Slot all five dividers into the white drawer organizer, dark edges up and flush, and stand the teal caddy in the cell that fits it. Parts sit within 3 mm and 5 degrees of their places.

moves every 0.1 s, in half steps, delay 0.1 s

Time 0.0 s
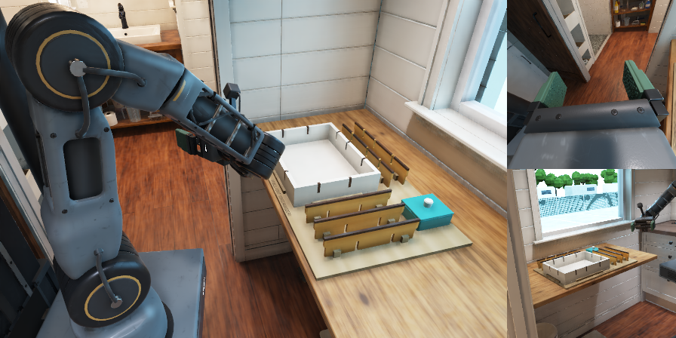C534 R464587415434513574575509565094e446525340

hold
B500500504
B500500515
B500500530
B500500546
R497500500 B500500557
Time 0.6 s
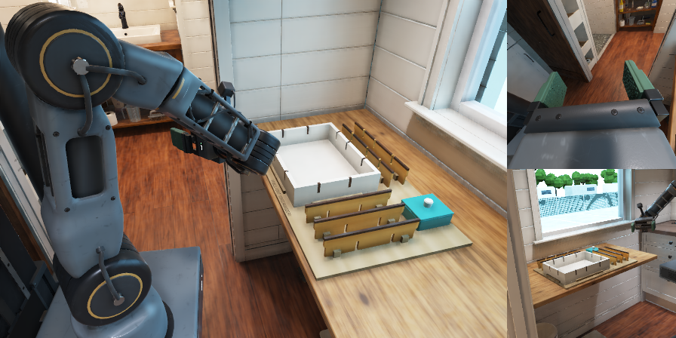C534 R459587418430513570571509569094e446525341

B500500566
B500500572
B500500575
B500500575
B500500571
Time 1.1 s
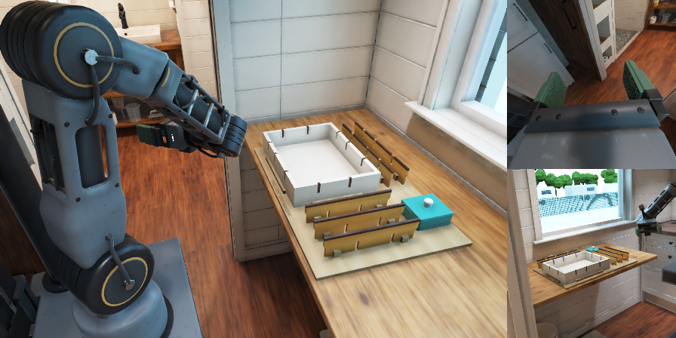C534 R437587424415513551552509585094e443525347

R500500500 B500500564
B500500554
B500500541
B500500527
R503500500 B500500512
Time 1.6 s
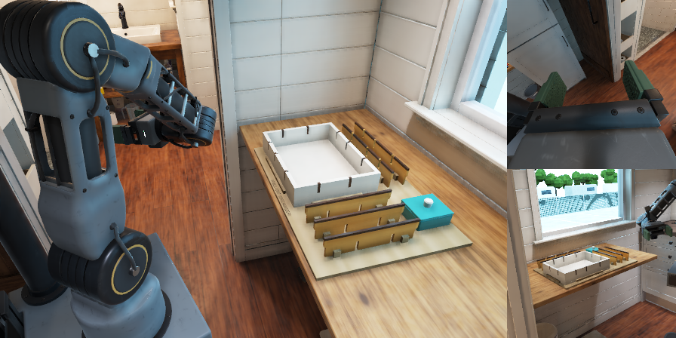C534 R418587426406513532534509594094e439525351

B503500506
B508500511
B514500521
B519501532
B525501541
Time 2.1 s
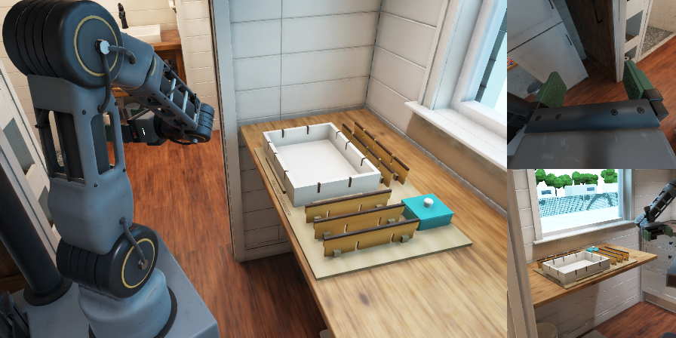C534 R416587427405513527529509595094e441525354

B531501549
B536502556
R500500500 B540502565
R497500500 B544503570
B547503573
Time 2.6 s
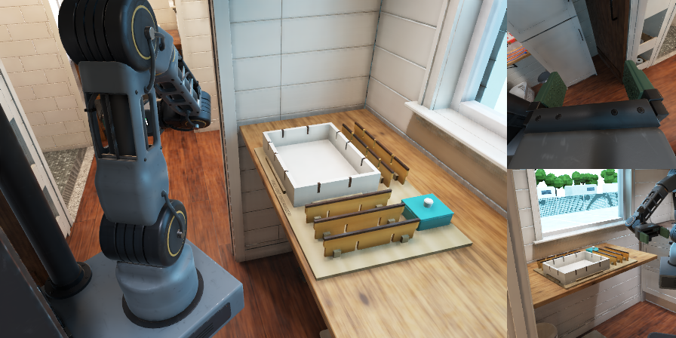C534 R411587436401513508509509599094e449525367

B549504578
B551504580
B552504582
B553504582
B553504583
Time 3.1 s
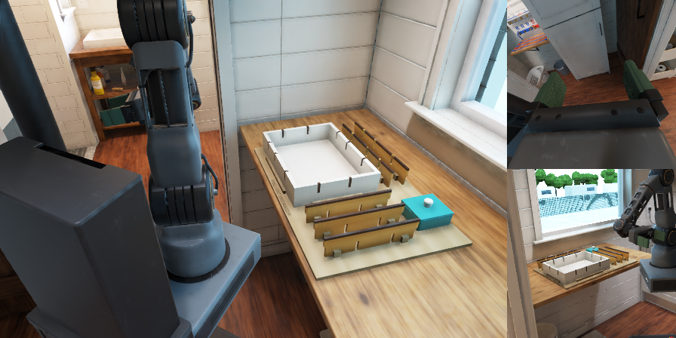C534 R401587446403513478480509597094e458525391

B551504581
B549504577
B547504573
B544503567
B540503561
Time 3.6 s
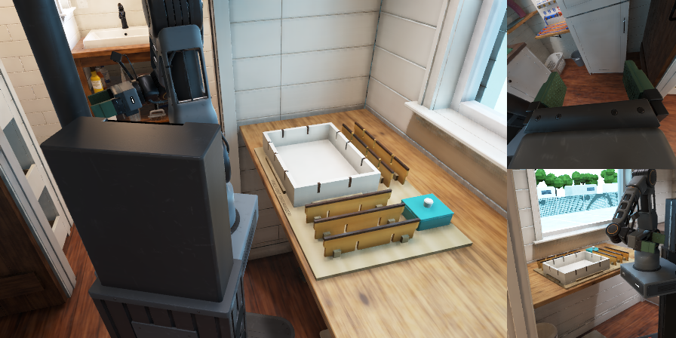C534 R389587453414513451452509587094e459525417

B535502555
B530502548
B525502539
B520501530
B514501520
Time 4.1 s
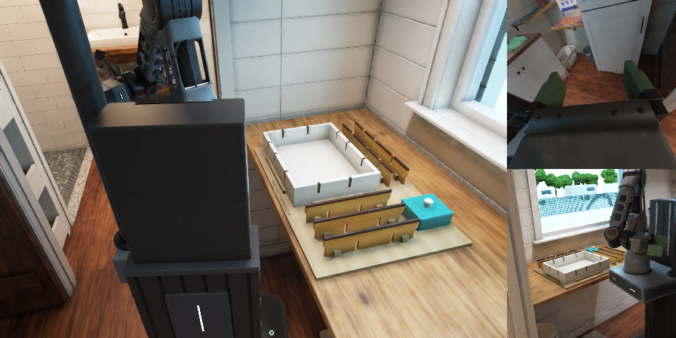C534 R380587455424513436437509577094e455525434

R502498501 B508501512
hold
hold
hold
R519502503500500500460 B500500500
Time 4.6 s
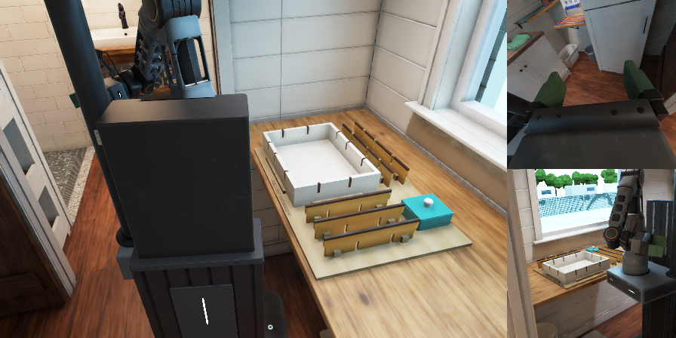C534 R379587456426513435435509576094e454525438

R539506507503498500460
R569510512506496500460
R590516514507494498460
R608518516511492496460
R613520518514490496460
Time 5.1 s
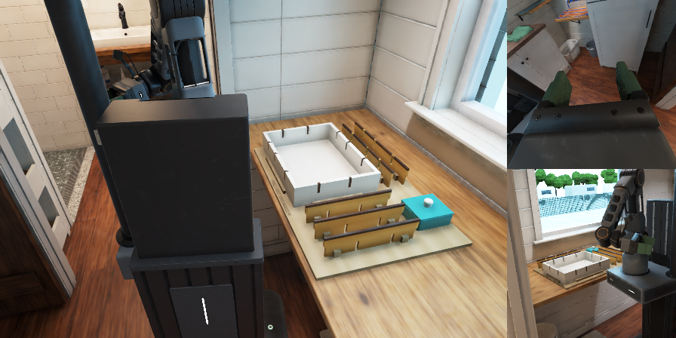C534 R395589459427516433433507574069e457525436

R615522517517488496465
R615522517518488494500
R618520516521486494500
R616520518522484493500
R615522519524482494500
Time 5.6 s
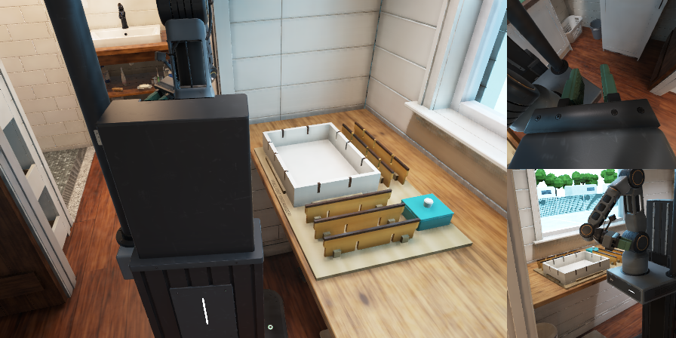C534 R426595464435531430427498568029e461524434

R615524517525482492500
R615524517526482491500
R613522518526480491500
R614522521528480492500
R615522519528480492500
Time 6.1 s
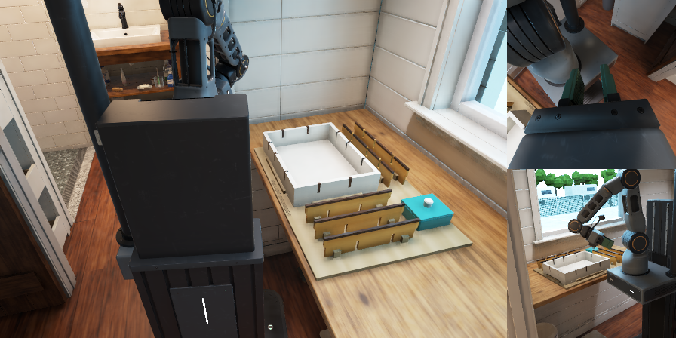C534 R456600468448550431417489555029e464525437

R615524519529480491500
R614524521529478491500
R614522521529478491500
R614522521530480489500
R614522521530480489500
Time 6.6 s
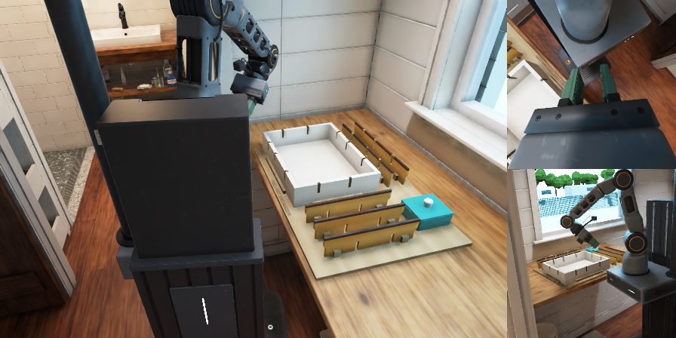C534 R486606473463570439408484536029e469526442

R614522524531480492500
R614522524531480492500
R615522522529480491500
R615520522529480491500
R614520524529480491500
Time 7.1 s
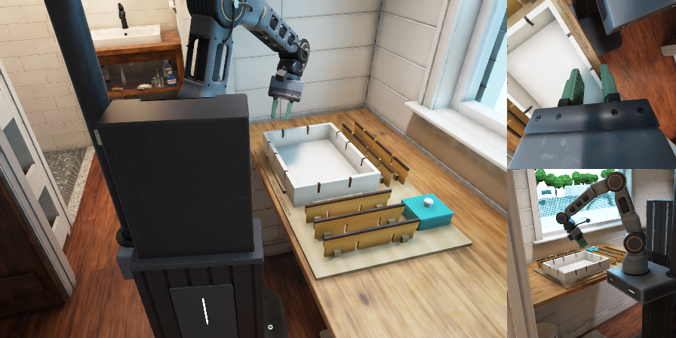C534 R515612479478586455403483516029e476528446

R615520525528480489500
R615520525528482489500
R615520525526484491500
R617520524526484491500
R617520524525484492500
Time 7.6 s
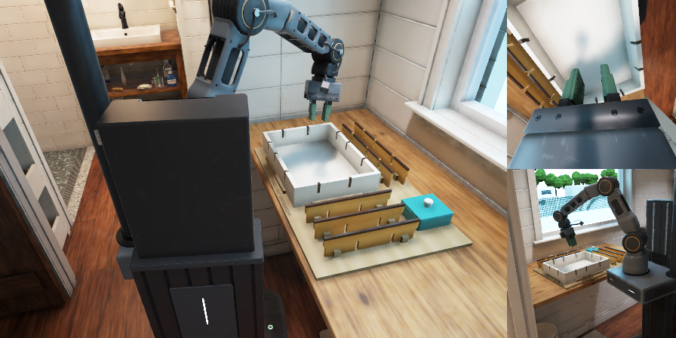C534 R545617485490596474401489497029e488532450

R617520524522484493500
R618522525521486491500
R617522524519488493500
R617528524518490494500
R615534522515490495500
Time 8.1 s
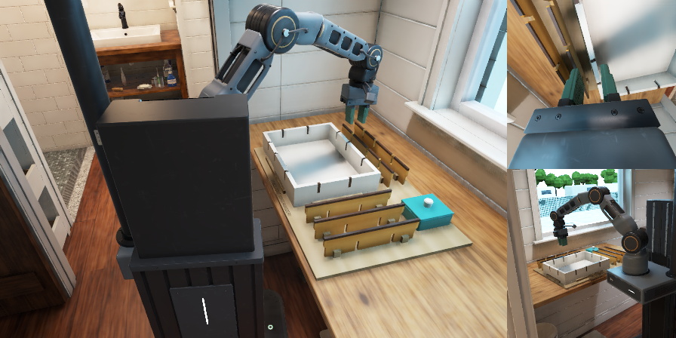C534 R575622490497600492402495483029e506543455

R604548520512492495500
R586556516510494495500
R556554511
R528544508
R509526505
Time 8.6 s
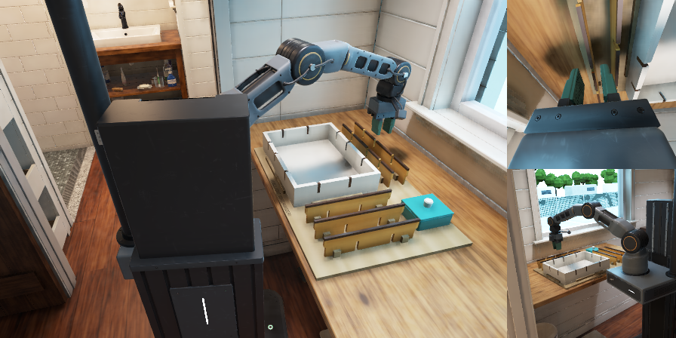C534 R597634494499600499402499478029e522564459

R503510503501500498500
hold
hold
R497514500
R496532499
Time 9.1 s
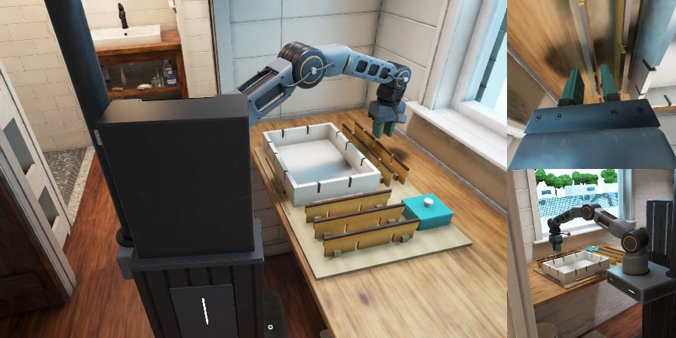C534 R598637495500600500402500478029e524566459

R496550499
R496558499500500500471
R498552499
R500538500
R500520500
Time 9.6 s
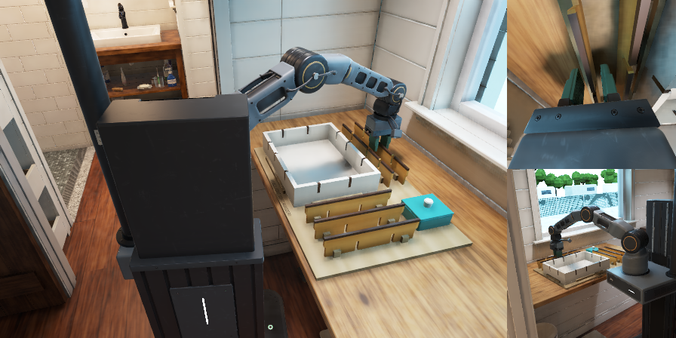C534 R597649494500600500402500478029e525570460

hold
hold
hold
hold
hold
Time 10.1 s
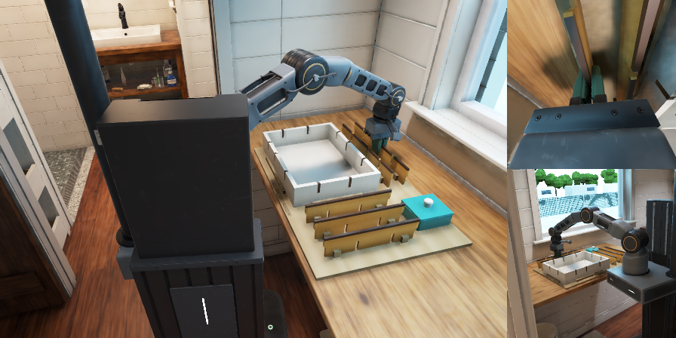C534 R597651494500600500402500478005e526571460

hold
R500482500
R500462500
R500434500
R496416499
R475408495
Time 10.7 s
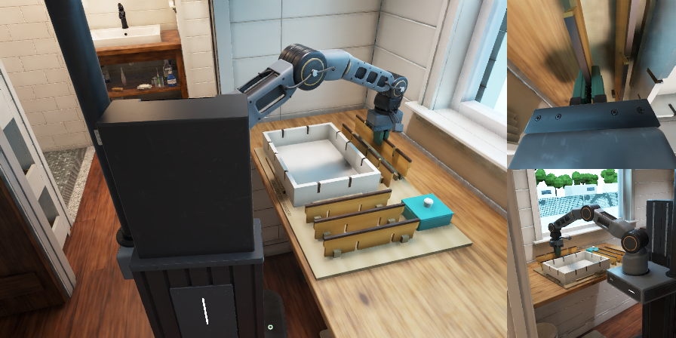C534 R597641494500600500402500478005e524568460

R448416487
R415446480
R392478476
R382496472
R382498472
